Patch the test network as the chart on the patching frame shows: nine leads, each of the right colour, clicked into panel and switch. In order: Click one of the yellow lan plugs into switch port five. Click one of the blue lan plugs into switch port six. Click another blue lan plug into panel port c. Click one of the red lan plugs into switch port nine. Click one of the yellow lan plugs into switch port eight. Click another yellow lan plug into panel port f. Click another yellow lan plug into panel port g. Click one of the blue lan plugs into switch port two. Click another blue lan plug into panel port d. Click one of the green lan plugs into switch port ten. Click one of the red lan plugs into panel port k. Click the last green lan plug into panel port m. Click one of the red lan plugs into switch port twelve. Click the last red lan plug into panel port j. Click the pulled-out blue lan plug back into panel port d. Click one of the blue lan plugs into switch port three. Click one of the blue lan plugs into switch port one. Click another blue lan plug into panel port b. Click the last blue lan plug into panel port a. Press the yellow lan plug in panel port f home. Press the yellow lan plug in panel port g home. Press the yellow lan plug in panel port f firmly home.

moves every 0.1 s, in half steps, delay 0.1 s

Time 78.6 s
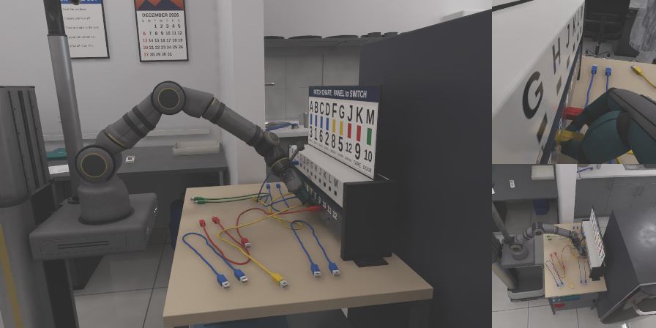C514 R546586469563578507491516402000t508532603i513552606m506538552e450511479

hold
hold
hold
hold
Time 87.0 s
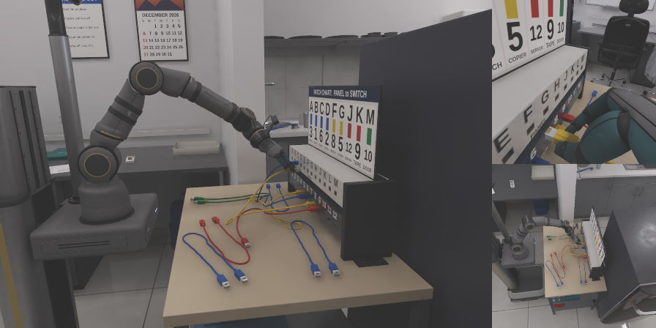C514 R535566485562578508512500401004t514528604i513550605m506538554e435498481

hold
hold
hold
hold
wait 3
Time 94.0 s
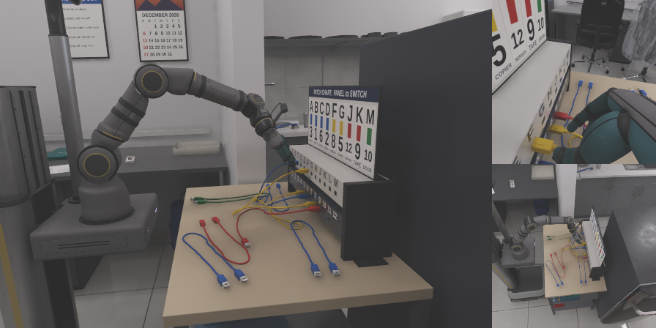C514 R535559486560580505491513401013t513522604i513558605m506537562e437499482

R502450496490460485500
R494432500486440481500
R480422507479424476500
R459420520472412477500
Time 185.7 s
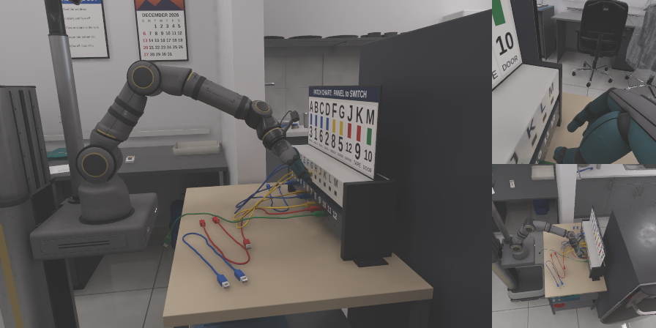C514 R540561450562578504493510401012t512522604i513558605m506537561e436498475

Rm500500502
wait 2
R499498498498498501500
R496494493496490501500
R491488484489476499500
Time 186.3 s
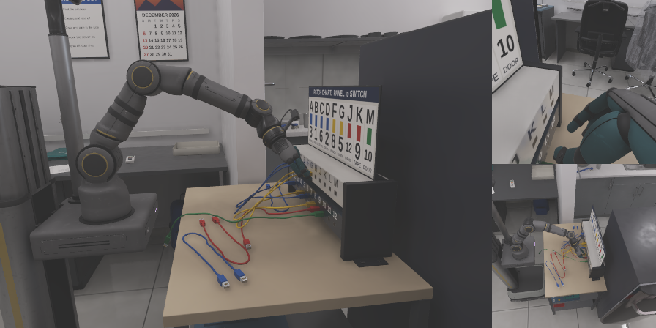C514 R540561450562579504494510401012t512522604i513557605m506537563e436497475

R482480479482456500500
R467476483473436499500e431462472
R446478499464414502500e409456468
R422486525459398504500e390456471
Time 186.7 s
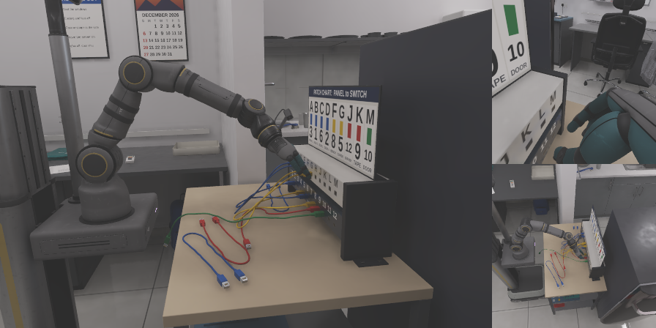C514 R537558448561579509512502401012t512522604i513557605m506537563e430494473

R394504552454386511500e378462481
R368524574453382516500
R352546585456386522500
R349558582463398524500
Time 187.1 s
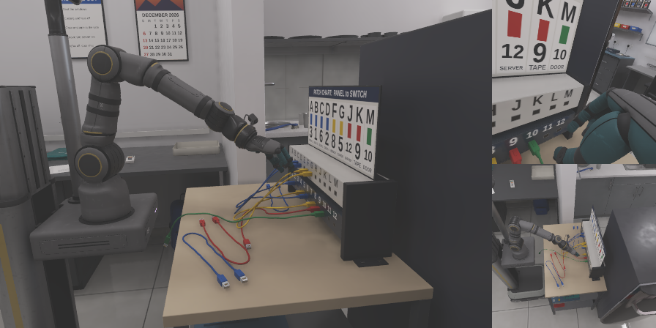C514 R523557454548585521564482425012t512522604i513557605m506537563e413488469

R366562568470416523500e420496521
R399554545480442520500e449498520
R440536525489466512500
hold
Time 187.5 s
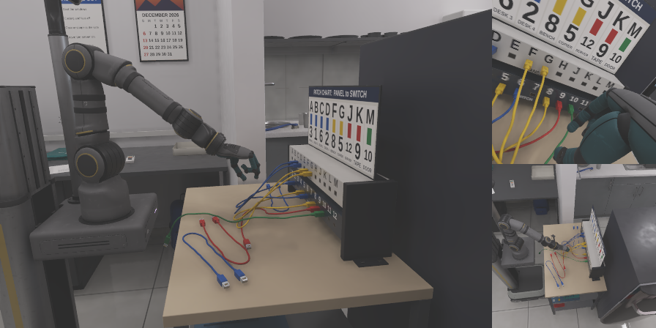C514 R501566466527594523593481469012t512522604i513557605m506537563e398486472

hold
hold
hold
hold
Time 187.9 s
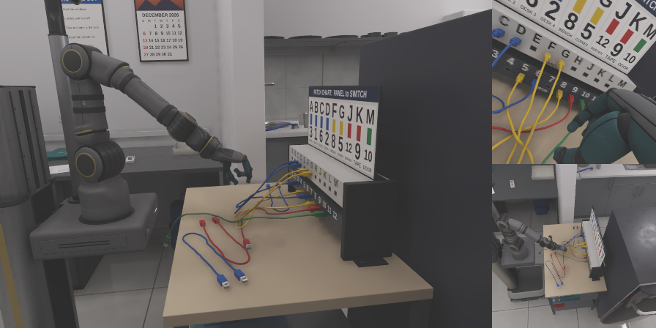C514 R497568467523595523595483475012t512522604i513557605m506537563e396486473

R502500499
hold
R501506504500494503500
R500518518497478508500
R494542542493452517500
R481568567494422526500
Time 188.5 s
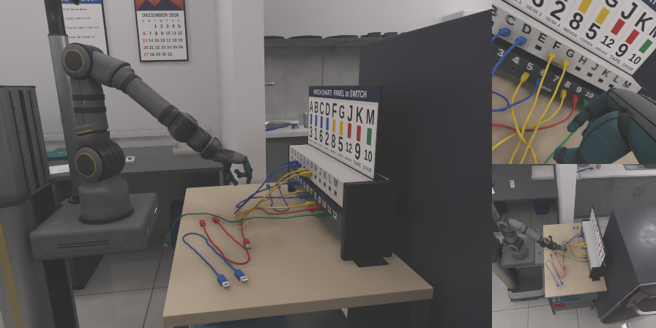C514 R497569469520595523597485481012t512522604i513557605m506537563e397486473

R455590586496392535500
R425600591502370543500e610518453
R393596581514356546500e615530438
R372578560526354546500e613542423
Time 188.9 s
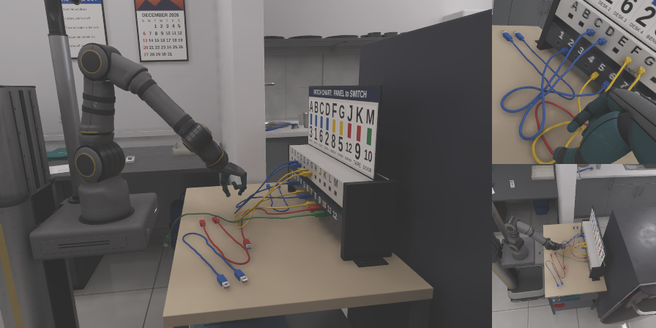C514 R489583482488597523593503537012t512522604i513557605m506537563e410487469

R367552533537362542500e601550418
R377530508540380537500e585552421
R401514490536404530500e563548432
R432504485527434522500e542536451
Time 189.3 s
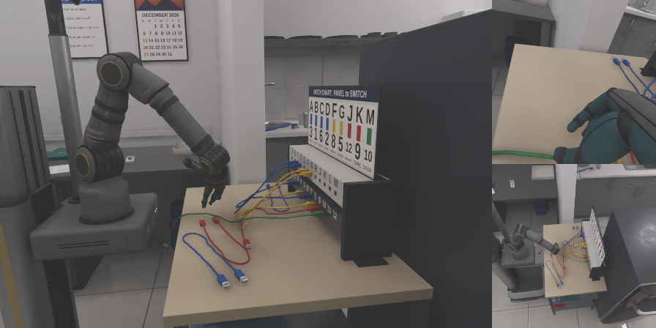C514 R466592487450585516538505592012t512522604i513557605m506537563e428495455

R461500489516462513500
R483498493508482506500
hold
hold
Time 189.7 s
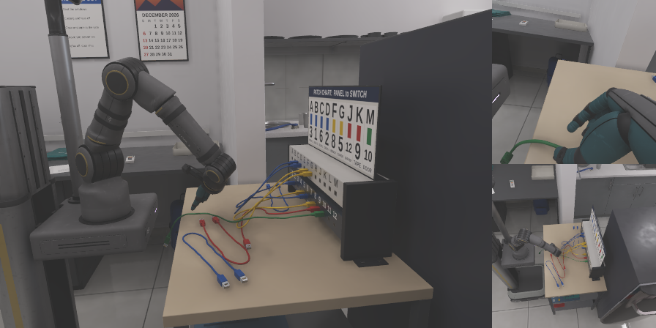C514 R461592486443581513522500598012t512522604i513557605m506537563e431498451

hold
R491504502500498500500
R482510507500496500500
R471516512500494500500
R463522516500492500500
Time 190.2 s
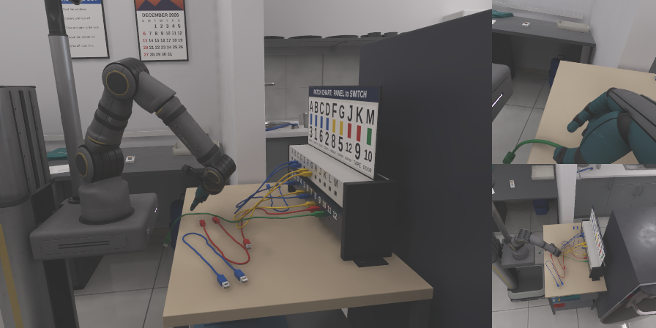C514 R460592486443581512521500598012t512522604i513557605m506537563e431498451

R465528514500492500500
R471532512
R481530506500496500500
R489524502
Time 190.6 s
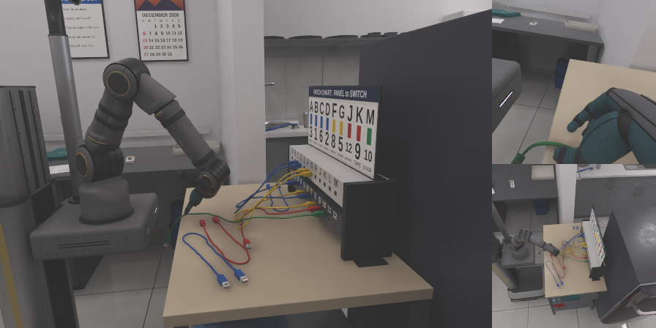C514 R454596488442581510517500599012t512522604i513557605m506537563e432498451

hold
R498508501
hold
hold
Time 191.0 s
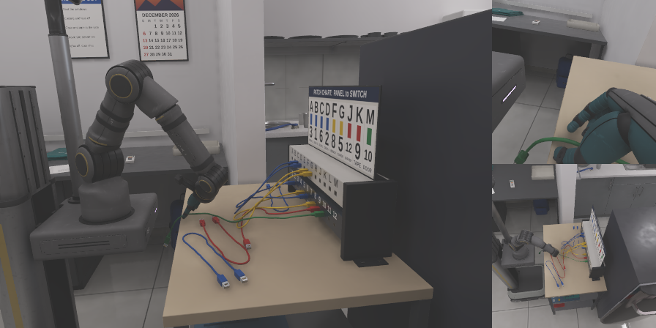C514 R453599488442581509516500599012t512522604i513557605m506537563e433500450

hold
Rt501501500i500498500
Rt501503500i500496500
hold
Rt500503500i500496500
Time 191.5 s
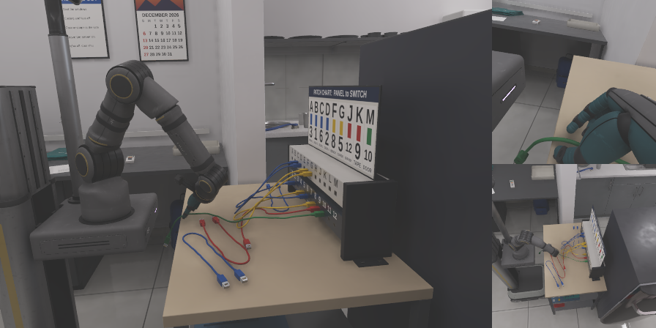C514 R453600489442581509516500599010t513524604i513555605m506537563e433500450

Ri500496500
Rt500502500i500496500
Rt500502500i500496500
Rt500503500i501496500
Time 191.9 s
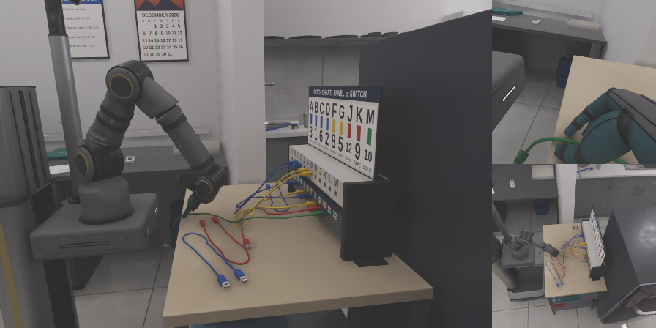C514 R453600489442581509516500599004t513526604i513550605m506537563e433500450

Ri501496500
Rt500503500i501495500
Rt500503501i500496500
Ri500495500
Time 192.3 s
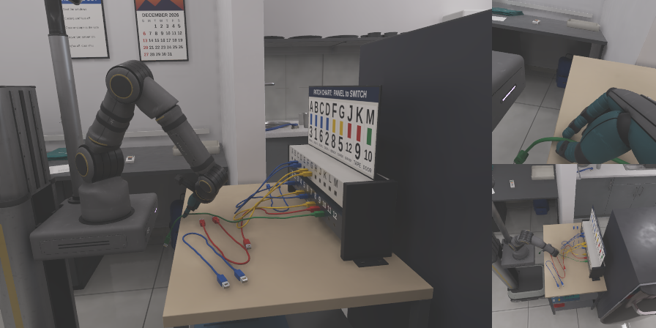C514 R453600489442581509516500599000t513529604i514546606m506537563e433500450

Rt500504500i501495499
Rt500506500i501494499
Rt500507499i501495498
Rt500506498m500500499
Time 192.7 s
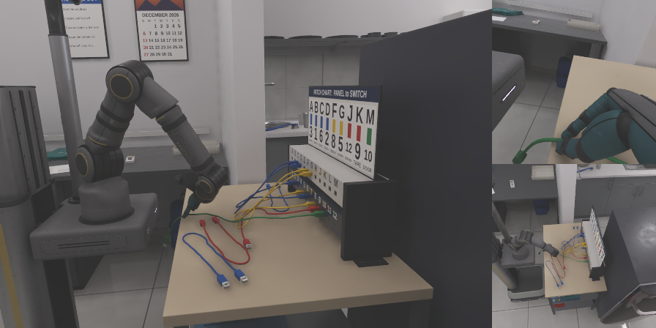C514 R453600489442581509516500599000t513531605i514545606m506537563e433500450

Rt501509497i502489496m500500498
Rt501512495i502484494m500500497
hold
R500498500m500500497
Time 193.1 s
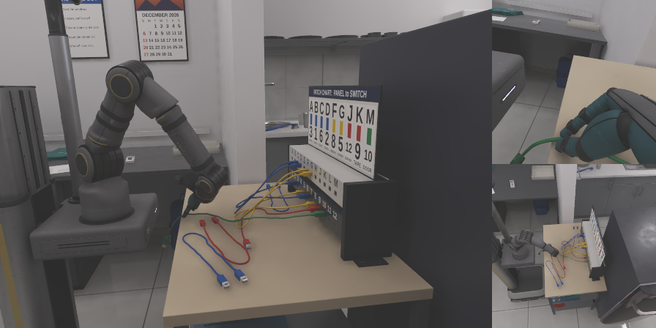C514 R453600489442581509516500599000t516531605i519544606m506537560e433500450

hold
Ri495490496m500500497
Rt502508497
Rt503507498i499494497m500500497
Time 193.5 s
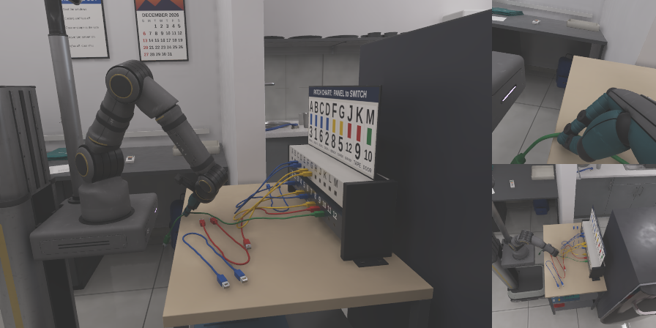C514 R453599489442581509516500599000t509538602i516536603m506537557e433500450

Ri501493497
Rm500500498
Ri501494497m500500498
Rm500501498
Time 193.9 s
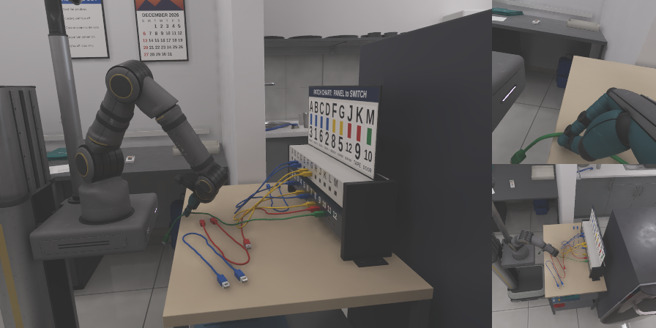C514 R453599489442581509516500599000t508539602i517534602m506537554e433500450

hold
hold
Rt507507498
hold
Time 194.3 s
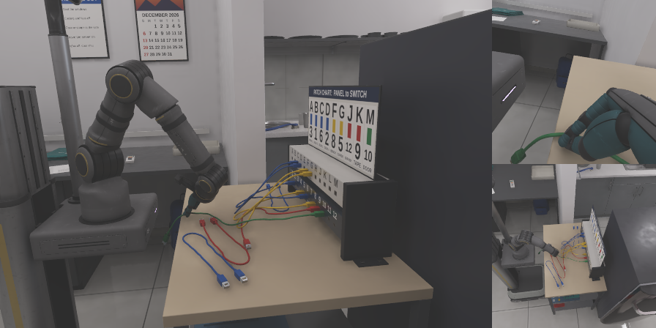C514 R453599489442581509516500599000t507539602i516534602m506538553e433500450

hold
hold
hold
hold
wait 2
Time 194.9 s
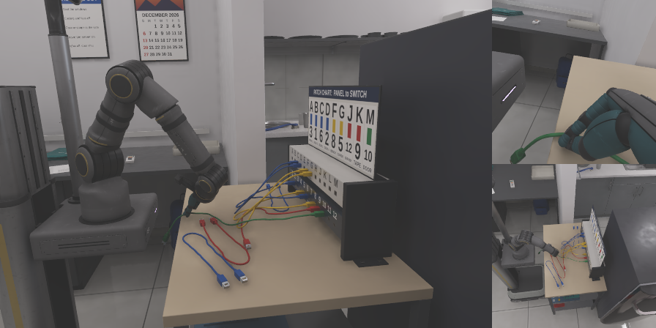C514 R453599489442581509516500599000t507539602i516534602m506538553e433500450

hold
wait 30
R502494499
R503488497t506503499i500499499m500500501
R505480496t506494501i498510502m500499504
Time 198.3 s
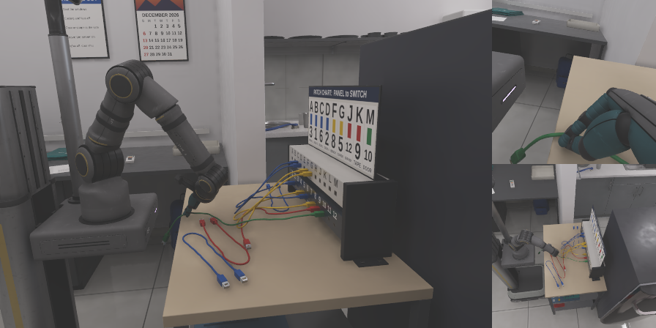C514 R453599489442581509516500599000t507539602i516534602m506538553e433500450

R507476496t506485502i497520503m500499507
R513480500500502500500t506483502i497522503
R518488503500504497500m499500505
R518502506t502493501m500499503
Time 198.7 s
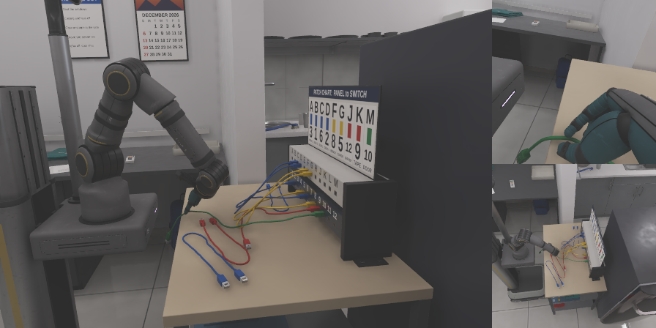C514 R454596488442581509516500599006t512526604i513552605m506537559e431498451

R514514504m500500502
R507520502m500500501
R504522499
R503518500
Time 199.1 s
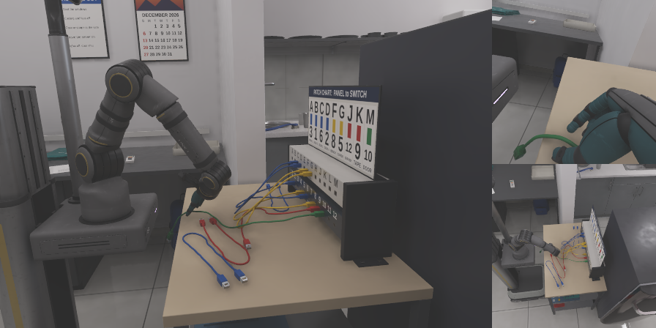C514 R456598489443582510517500598013t513521605i513557605m505536562e433499451

R502514499
hold
R500504500
hold
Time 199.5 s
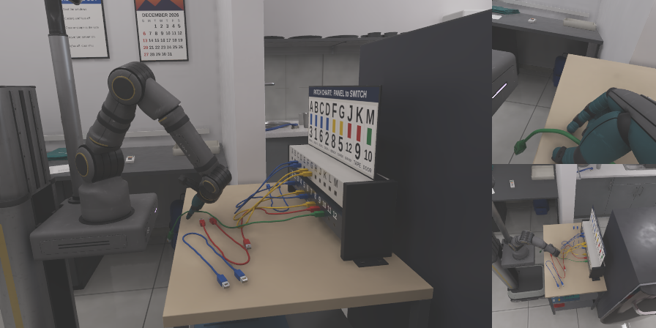C514 R456600489443582510517500598013t513521605i513557605m505536562e435501450

hold
Rt500504500i500498500
Rt499506500i500496500
Ri500496500
Rt499506500i500495500
Rt499506500i500495500
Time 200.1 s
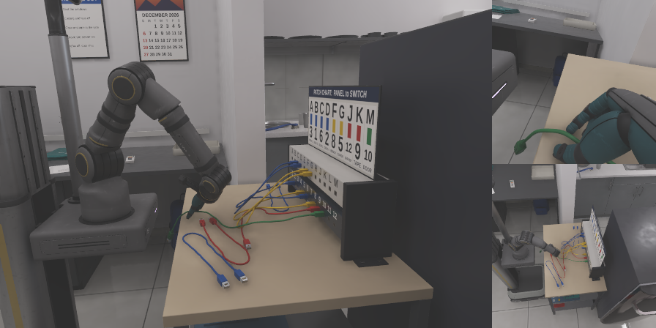C514 R456600489443582510517500598008t513525605i513554605m505536562e435501450

Ri500495500
Rt499502499i500499500
Rt500507498i501495499m500500499
Rt500508498i501493498m500500497
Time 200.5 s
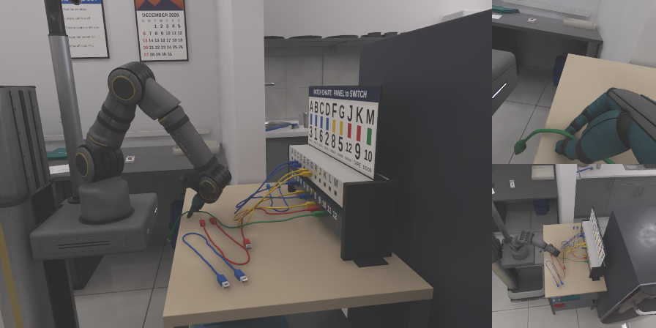C514 R456600489443582510517500598000t513530605i513549605m505536562e435501450

Rt500507498
Rm500500497
Rt500497501i500502501m500500503
Rt500501500i500499500m500500503
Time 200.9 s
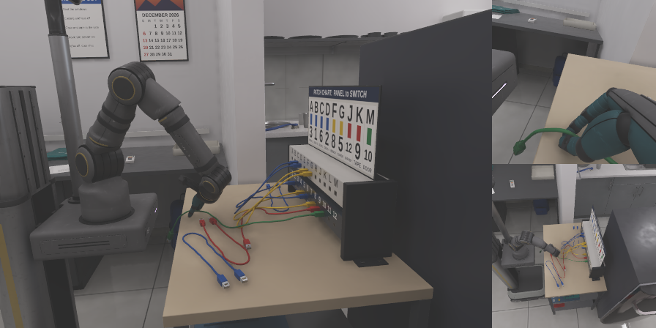C514 R456600489443582510517500598000t513535603i514545604m505537559e435501450

Rt500497501i500501501m500500502
Rm500500501
hold
hold
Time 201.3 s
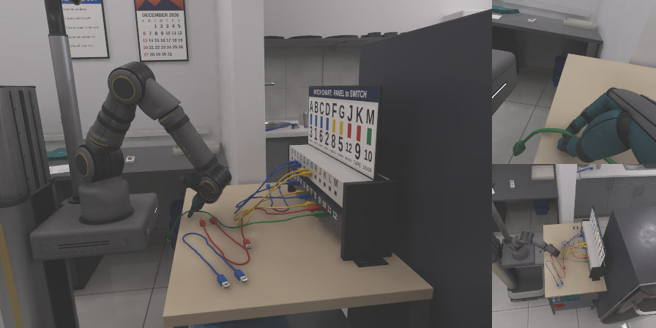C514 R456600489443582510517500598000t513533604i514546606m505536562e435501450

R501486502
R501472502499502498500t499499500
R500450503
R500434503500504500500
